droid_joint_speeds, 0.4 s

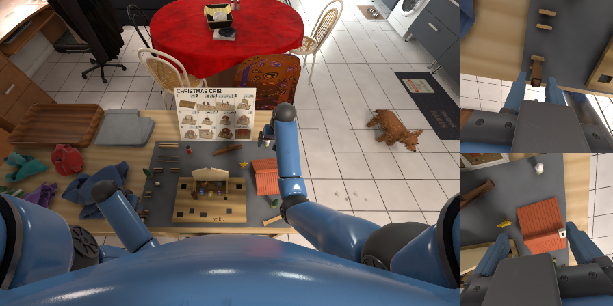R joints -4 18 97 0 -109 4, 553 -186 210, 10 0 -99, 0 -100 0, 94. L joints 42 -12 115 0 -102 -42, 286 403 112, 0 0 -100, 0 -100 0, 34. Torso joints 801. Base. Head 0 60. Camera 97 0 910, 50 0 -87, 0 -100 0

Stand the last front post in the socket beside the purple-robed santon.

[0.00, 0.00, 0.00, 0.00, 0.00, 0.00, 0.00, 0.00, -0.01, -0.15, 0.00, 0.15, 0.00, 0.64, 0.000, 0.000, 0.000, 0.000, 0.00, 0.00]
